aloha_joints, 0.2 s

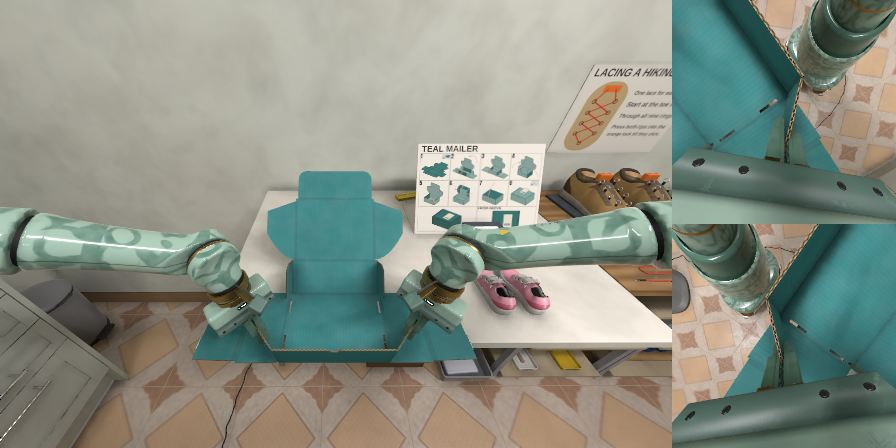R joints 107 42 -124 112 -94 61 -95, 403 -152 916, -12 25 -96, 66 75 11, 2. L joints 105 42 -124 112 -95 60 -95, 400 153 908, -13 -26 -96, -66 74 -11, 2. Torso joints 344. Base. Head 0 38. Camera 150 0 1393, 79 0 -61, 0 -100 0
[1.840, 0.730, -2.159, 1.950, -1.651, 1.052, -1.656, 0.02, 1.868, 0.726, -2.163, 1.956, -1.645, 1.057, -1.660, 0.02, 0.344, 0.000, 0.000, 0.000, -0.002, 0.662]

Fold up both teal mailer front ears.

[1.839, 0.729, -2.156, 1.948, -1.648, 1.050, -1.656, 0.00, 1.866, 0.724, -2.161, 1.954, -1.642, 1.055, -1.662, 0.00, 0.344, 0.000, 0.000, 0.000, 0.000, 0.664]
